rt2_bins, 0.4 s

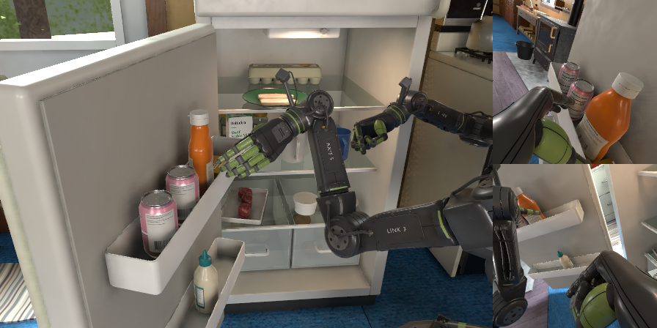R 402 -41 813, -31 80 -52, 95 31 -8, 0, tips 21 44 80, 17 48 125, 6 43 74, -10 41 66, -23 39 60. L 567 300 873, 74 39 -56, 42 -90 -7, 96, tips 15 12 123, 21 -104 125, 4 -107 125, -13 -107 122, -28 -104 102. Camera 12 910 1237, 58 -69 -43, -77 -64 0

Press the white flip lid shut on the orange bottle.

0 128 128 128 128 128 128 255 128 128 128 128 128 128 128 128 128 128 128 128 128 128 128 111 95 125 138 112 105 0 128 128 128 128 128 128 128 128 128 128 128 128 128 128 128
